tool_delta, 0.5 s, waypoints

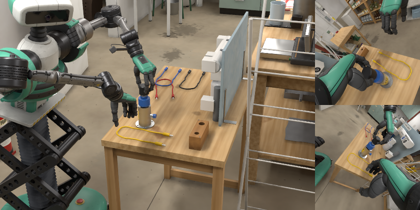R -150 842 1504, 0 100 -1, 44 1 90, 59, tips 15 10 124, 21 84 125, 4 84 125, -12 85 122, -27 84 111. L -73 821 1732, 0 100 0, -65 0 76, 33, tips 15 -24 124, 25 -71 125, 6 -72 125, -10 -42 56, -22 -42 51. Base. Camera 1760, -1 46 89, 100 2 0

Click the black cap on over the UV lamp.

R500500500500500500499t500500500i500500500m500500500r500500500l499504499 L500500512500500500485t505461484i497522493m500520492r499500501l501501501 B500500500
